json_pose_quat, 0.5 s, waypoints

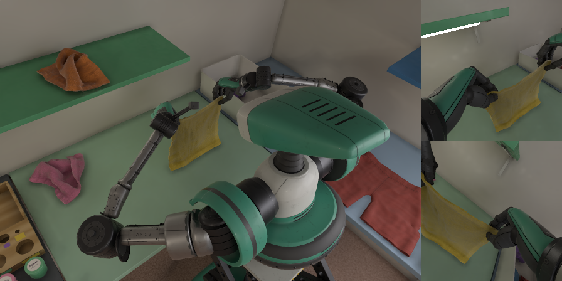R 491 -179 241, 19 13 -97, 96 17 21, 1, tips 17 42 122, 21 58 125, 4 57 125, -12 54 122, -28 56 109. L 491 26 252, 9 -51 -86, -96 17 -21, 0, tips 15 -38 125, 21 -51 126, 4 -49 126, -13 -47 122, -28 -49 109. Base. Camera -160 515 1015, 48 -50 -72, -65 -76 9
{"right": {"position": [0.491, -0.179, 0.241], "rotation": [0.030, 0.634, 0.765, 0.110], "gripper": 0.001, "thumb": [0.017, 0.042, 0.122], "index": [0.021, 0.058, 0.125], "middle": [0.004, 0.057, 0.125], "ring": [-0.012, 0.054, 0.122], "little": [-0.028, 0.056, 0.109]}, "left": {"position": [0.491, 0.026, 0.252], "rotation": [0.125, 0.598, -0.755, 0.236], "gripper": 0.000, "thumb": [0.015, -0.038, 0.125], "index": [0.021, -0.051, 0.126], "middle": [0.004, -0.049, 0.126], "ring": [-0.013, -0.047, 0.122], "little": [-0.028, -0.049, 0.109]}, "base": [0.000, 0.000, 0.000]}

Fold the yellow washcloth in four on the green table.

{"right": {"position": [0.528, -0.180, 0.211], "rotation": [0.027, 0.634, 0.765, 0.107], "gripper": 0.000, "thumb": [0.017, 0.052, 0.118], "index": [0.020, 0.050, 0.122], "middle": [0.004, 0.054, 0.123]}, "left": {"position": [0.527, 0.026, 0.221], "rotation": [0.124, 0.603, -0.753, 0.232], "thumb": [0.017, -0.056, 0.117], "index": [0.020, -0.039, 0.122], "middle": [0.005, -0.044, 0.123], "ring": [-0.013, -0.048, 0.122]}}
